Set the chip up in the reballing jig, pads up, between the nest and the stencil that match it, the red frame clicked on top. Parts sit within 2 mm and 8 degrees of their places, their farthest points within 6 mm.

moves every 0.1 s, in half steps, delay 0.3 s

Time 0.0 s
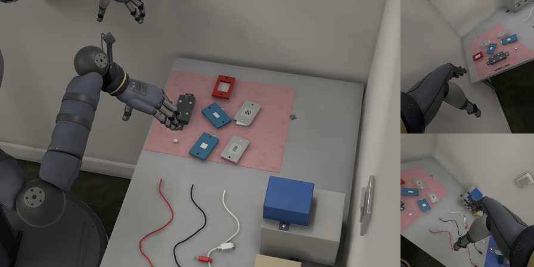C552 R456802496500600500600500494096t515488623i521606624m504606625r487607622l472604602e408777423 L426827609500600500400500506096t515512623i521394624m504394625r487393622l472396602e340820640

hold
B503500495
B512500482
L503500499 B523499465
R508504494 B534498449
L512502493 B541498439
B545497434
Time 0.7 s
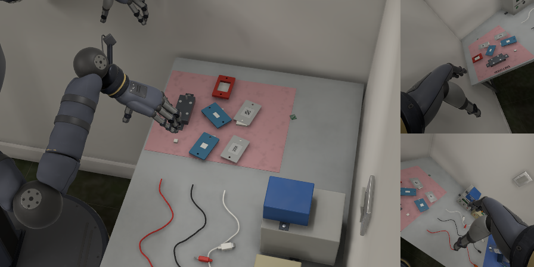C552 R458801490501600500599499489096t515488623i521606624m504606625r487607622l472604602e408777419 L433826604501600500401501511096t515512623i521394624m504394625r487393622l472396602e350820639

B545497432
R494498499 B543497436
R494498500 B536498447
B527499460
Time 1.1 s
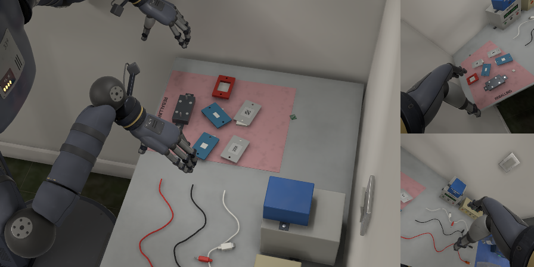C552 R468802461500600500595500470096t515488623i521606624m504606625r487607622l472604602e403777402 L467827578500600500405500530096t515512623i521394624m504394625r487393622l472396602e391820629

B516499476
R494496506 L492498506
R494494508 L492498508
hold
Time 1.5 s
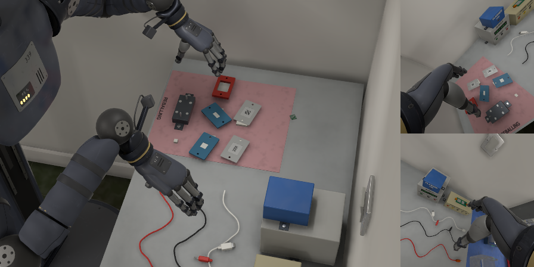C552 R471802442500600500591500458096t515488623i521606624m504606625r487607622l472604602e399777392 L484827558500600500409499542096t515512623i521394624m504394625r487393622l472396602e415820619

hold
hold
hold
hold
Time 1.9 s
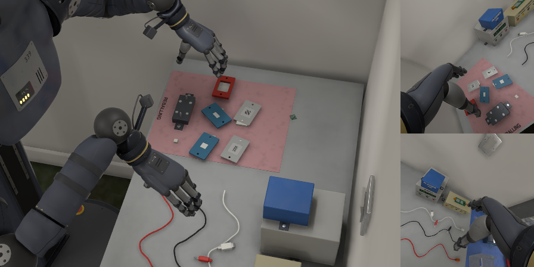C552 R470802443500600500591500458096t515488623i521606624m504606625r487607622l472604602e400777392 L483827559500600500409500542096t515512623i521394624m504394625r487393622l472396602e415820619

Li501500500r500516501l500505502
Li502500500m501500500r500543492l502529507
Li502500500m502500500r502562465l506558491
Lr503547448l507558463
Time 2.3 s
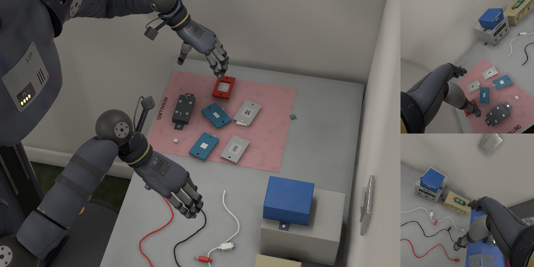C552 R470802443500600500591500458096t515488623i521606624m504606625r487607622l472604602e400777392 L483827559500600500409500542096t515512623i521394624m504394625r487397622l472397603e415820619

Ll505532455
Ll501507467
L498500502l500500490
R500500502 Lt500498501i500504501m500502500r500500495l500499495
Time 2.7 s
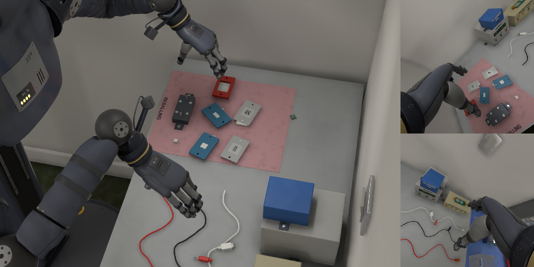C552 R471802443500600500591500458096t515488623i521606624m504606625r487607622l472604602e399777392 L484827559500600500409500542096t515512623i523394624m506394625r490460574l479462573e415820619

L500506496t500489501i500514501m500511500
L502516492t500489501i501514501m500512500
L501532484500502500500t500487500i501511500m500512500
L500548474500504500500t500488500i500509500m500512500
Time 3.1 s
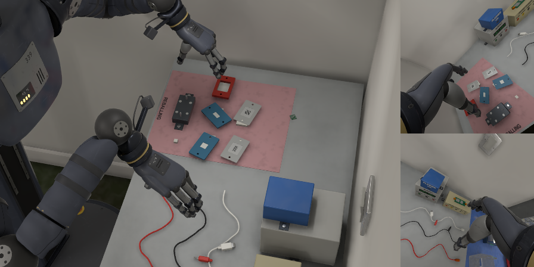C552 R471802443500600500591500458096t515488623i521606624m504606625r487607622l472604602e400777392 L483827559500600500409500542094t515508624i523401626m506397625r490460567l478461560e415820619

L502566466500506500500t500494500i500504500m500510500
L502578460500506500500t500494500i500504500m500505500
L503584456500506498500t500496500i500501500m501500500
L503586456500506498500t500490500i500503500m500502500r500499499l501500499
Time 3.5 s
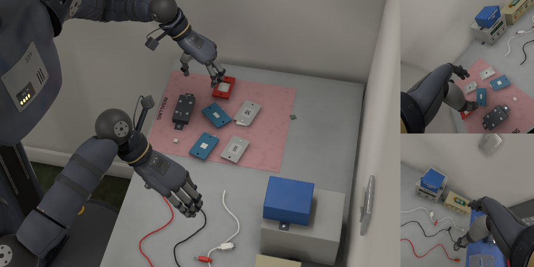C552 R471802443500600500591500458096t515488623i521606624m504606625r487607622l472604602e400777392 L484839553500600500411500545064t515493624i524414626m506415625r490460566l478461559e412823616

L503584456500506498500t500499500i500501500m500501500r500499500l501500500
L501584456498506498500
L502578462498506498500r500500501
L502570470500504500500
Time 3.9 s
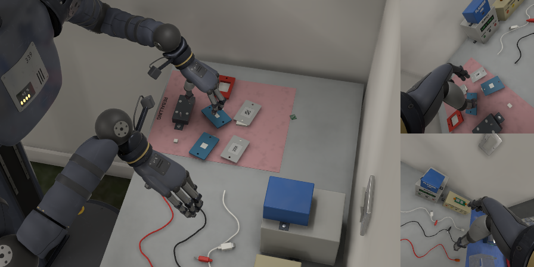C552 R471802443500600500591500458096t515488623i521606624m504606625r487607622l472604602e400777392 L485857543500600500413500549056t515488624i524416626m506416625r490460565l479461559e409829610

L501558480500504500500
L501546490
L500532498
L498520500
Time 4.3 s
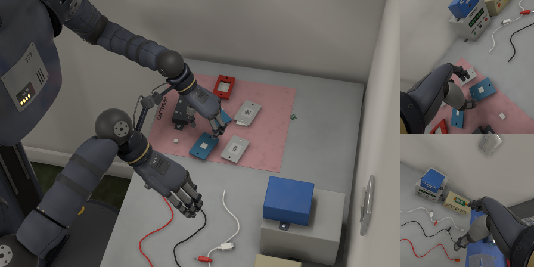C552 R471802443500600500591500458096t515488623i521606624m504606625r487607622l472604602e400777392 L485870538500600500414500551059t515490624i524416626m506416625r490460566l479461559e406833605

L498510500
L500504500
hold
hold
